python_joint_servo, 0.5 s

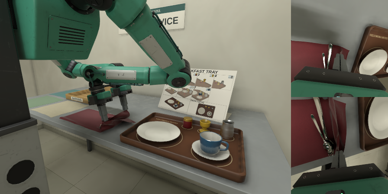R joints 49 20 -110 129 -134 104 -63, 210 -82 63, -1 -26 -97, -1 -97 26, 2. L joints 47 16 -88 110 -133 79 92, 362 -83 70, 0 -25 -97, 0 -97 25, 1. Torso joints 788. Base. Camera -258 -571 335, 84 49 -25, 50 -86 0
right.servo_j([0.859, 0.348, -1.916, 2.246, -2.332, 1.821, -1.102])
right.gripper.move(0.002)
left.servo_j([0.819, 0.277, -1.540, 1.914, -2.319, 1.384, 1.599])
left.gripper.move(0.001)
torso.move(0.788)
base.move(0.000, 0.000, 0.000)

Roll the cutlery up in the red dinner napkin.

right.servo_j([0.911, 0.201, -1.953, 2.151, -2.189, 1.884, -1.014])
right.gripper.move(0.000)
left.servo_j([0.785, 0.394, -1.511, 1.986, -2.324, 1.253, 1.546])
left.gripper.move(0.000)
